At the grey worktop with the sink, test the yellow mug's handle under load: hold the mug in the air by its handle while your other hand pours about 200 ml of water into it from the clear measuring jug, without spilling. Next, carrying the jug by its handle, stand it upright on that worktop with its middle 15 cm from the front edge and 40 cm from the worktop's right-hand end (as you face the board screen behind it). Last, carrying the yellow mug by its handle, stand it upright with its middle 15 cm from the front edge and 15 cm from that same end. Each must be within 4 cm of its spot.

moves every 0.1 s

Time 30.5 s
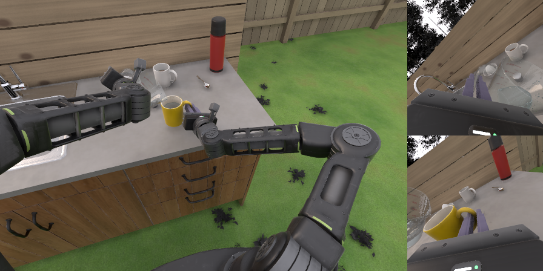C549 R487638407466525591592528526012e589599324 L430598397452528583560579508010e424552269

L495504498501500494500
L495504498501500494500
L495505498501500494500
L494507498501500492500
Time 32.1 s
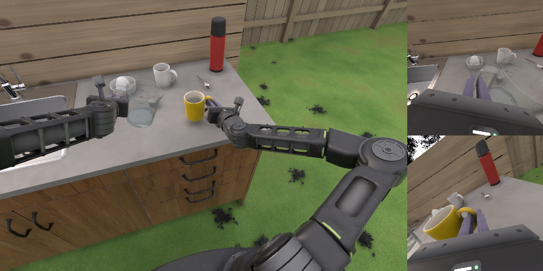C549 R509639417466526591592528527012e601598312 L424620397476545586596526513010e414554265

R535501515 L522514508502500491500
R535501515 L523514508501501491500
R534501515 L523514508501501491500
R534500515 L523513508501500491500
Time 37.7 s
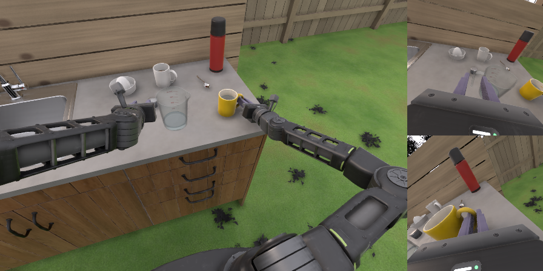C548 R541649433464524590591530528012e610611303 L450616385489547588599500513034e418550259

hold
hold
hold
R499500499500500500510
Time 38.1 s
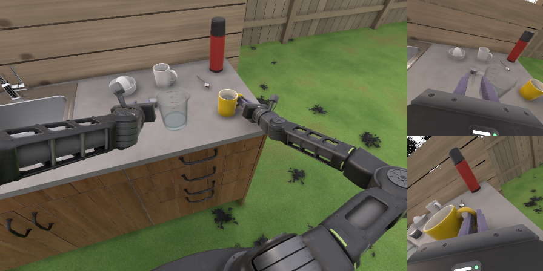C548 R541649433464524590591530528012e610611303 L450616385489547588599500513034e418550259

hold
hold
hold
hold
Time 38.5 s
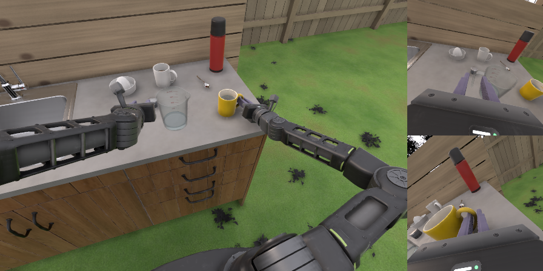C548 R541649433464524590591530528013e610611303 L450616386489547588599500513034e418550259

hold
hold
R500498498
R501497495
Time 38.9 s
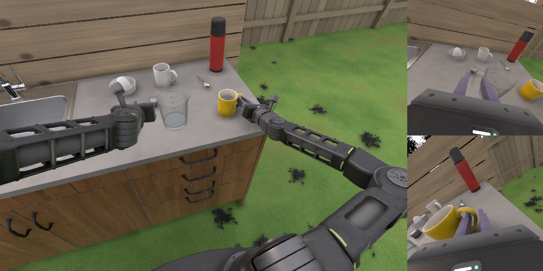C548 R541649433464524590591530528022e610611303 L450616385489547588599500513034e418550259

R503496491
R504495487500500499500e502488493
R505494484500500497500e504483488
R506493481500500495505
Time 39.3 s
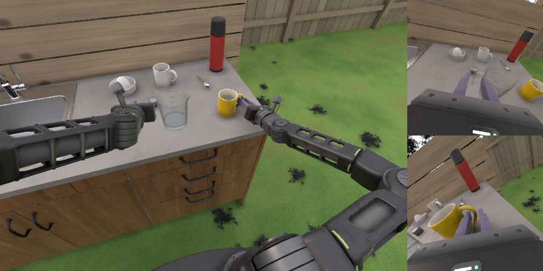C548 R543647428465525590592528528022e612607298 L450616385489547588599500513034e418549259

R507491479501500494500
R507488478501499492500
R507484479501499491500
R505478480501500491500
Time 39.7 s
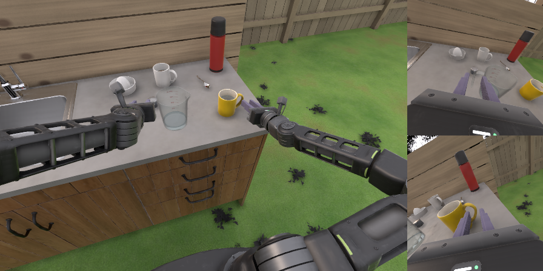C548 R547643419467528590594516529027e613596290 L450616385489547588599500513034e418549259

R504472482501500491500
R503470485501499491500
R502471489501499493500
R501476493501499495500
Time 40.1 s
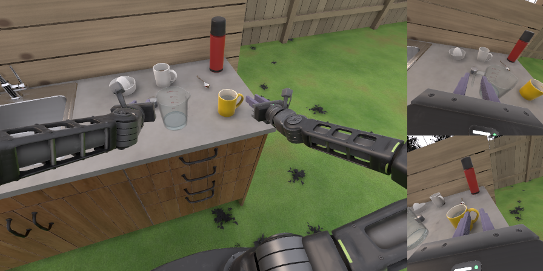C548 R549630413471531591595504530027e608579282 L450616386489547588599500513034e418550259

R500483495501500497500
R499490497500500498500
R499495498
hold
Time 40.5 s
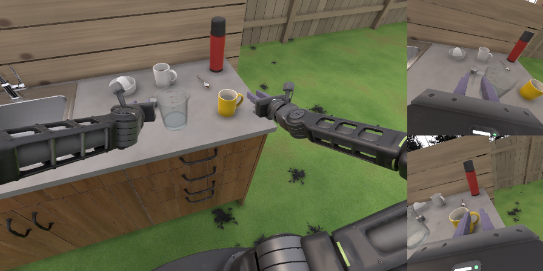C548 R549626412471532590595500530027e605573280 L450616386489547588599500513034e418550259

R500499499
hold
hold
hold
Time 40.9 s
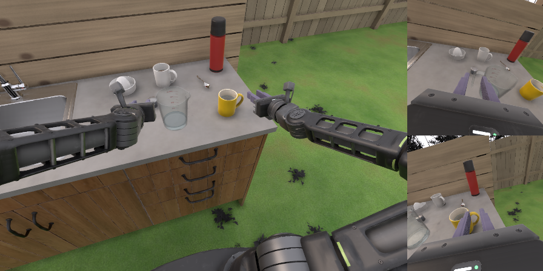C548 R549626412471532590595501530027e605573280 L450616386489547588599500513034e418550259

hold
hold
hold
hold
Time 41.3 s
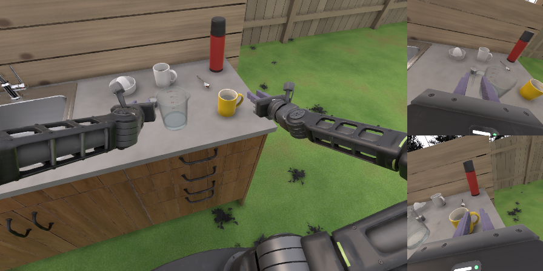C548 R549626412471531590595501530027e605573280 L450616386489547588599500513034e418550259

hold
hold
hold
hold
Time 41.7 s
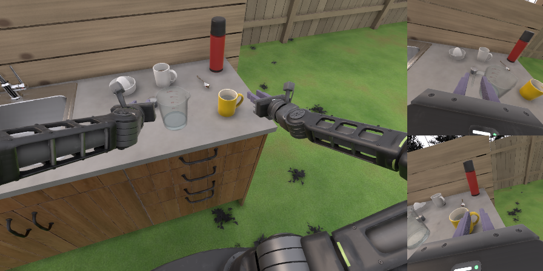C548 R549626412471531590595501530027e605573280 L450616386489547588599500513034e418550259

hold
hold
hold
hold
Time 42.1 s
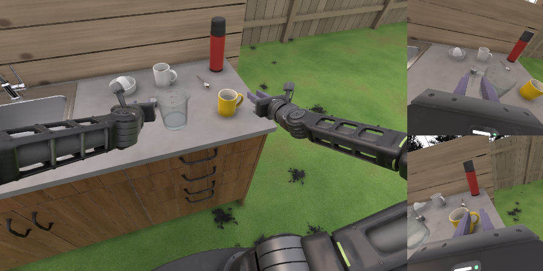C548 R549626412471531590595501530027e605573280 L450616386489547588599500513034e418550259

done
